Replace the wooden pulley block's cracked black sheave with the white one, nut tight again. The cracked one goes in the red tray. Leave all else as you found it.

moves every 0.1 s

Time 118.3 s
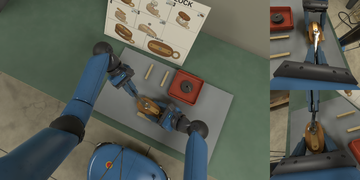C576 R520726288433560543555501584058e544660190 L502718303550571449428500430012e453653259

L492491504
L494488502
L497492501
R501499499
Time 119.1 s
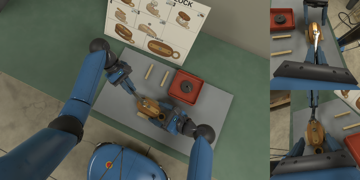C576 R525719283434560545557500582072e543661183 L501714304550571450430500429012e452653258

R507477463499510499500 L535499482500495500500
R504489454500514500500 L544499478500493500500
R503495451501515500500 L548499476500493500500
R502496454501515500500 L549499477501493499500
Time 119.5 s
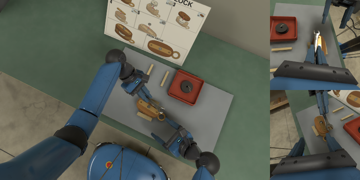C576 R528713264444561556571500570072e534659158 L520714295554571455436499423012e456656250

R502497464501512501500 L549499478500493499500
R501498476500508501500 L549499478500493499500
R501499489500504501500 L549500478500493500500
R500500497 L549500478500493500500
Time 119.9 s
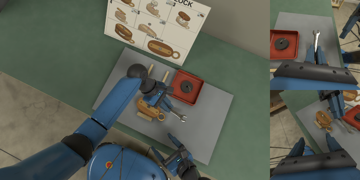C576 R529712253452560564580500560072e527654145 L541714285558571461444500417012e460656245

R500500500500500500500 L549499478500493499500
L549499478500492499500
L549500477500492500500
L547502478500493500500
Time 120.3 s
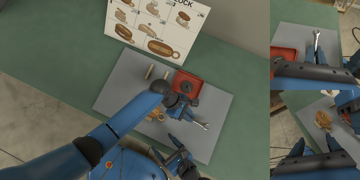C576 R529712253452560564580500560072e527654145 L563714275562571467454500411012e467655243

L536512484500495499500
L523523490500497499500
L511529495
L503530500501499500500
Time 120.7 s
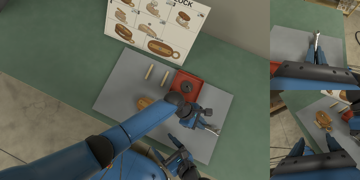C576 R529712253452560564580500560072e527654145 L575721269564571470458500409012e476652245

L499523501
L499513500500500500515
L499505500
hold
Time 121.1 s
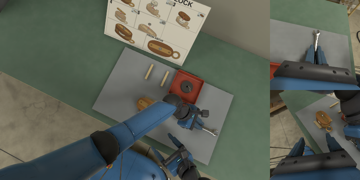C576 R529712253452560564580500560072e527654145 L575730270564571471459500409012e479650247

L499501500
hold
hold
hold
hold
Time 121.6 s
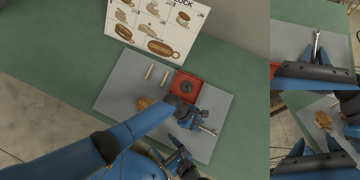C576 R529712253452560564580500560072e527654145 L575730270564571471459500409027e479650247

R500491500 L500490501
R500482500 L499479501500500500513
R500480499 L493469503
R499483499 L486462506
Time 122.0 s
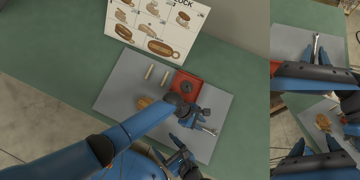C576 R529705253452560564580500560072e527654143 L574722270564571471459500409027e474653244

R499490500 L482461508
L482465508500500500500
R500500500 L485473507
L490482504
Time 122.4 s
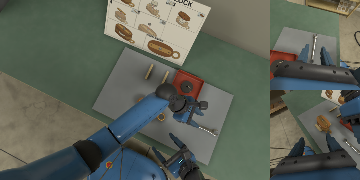C576 R529703253452560564580500560072e527653143 L566706274565571471459500409040e466656241

L496491502
hold
L500499500
hold
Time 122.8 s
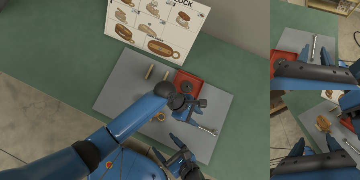C576 R529703253452560564580500560072e527653143 L565704274564571471459500409040e465656241

hold
hold
hold
hold
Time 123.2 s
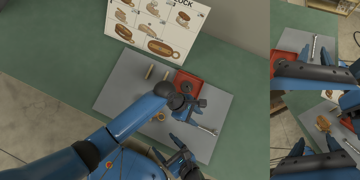C576 R529703253452560564580500560072e527653143 L564704274564571471459500409040e465656241

hold
hold
hold
hold
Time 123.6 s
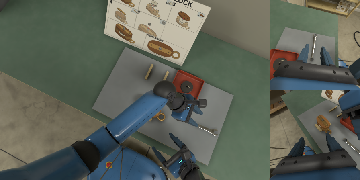C576 R529703253452560564580500560072e527653143 L565704274564571471459500409040e465656241

done
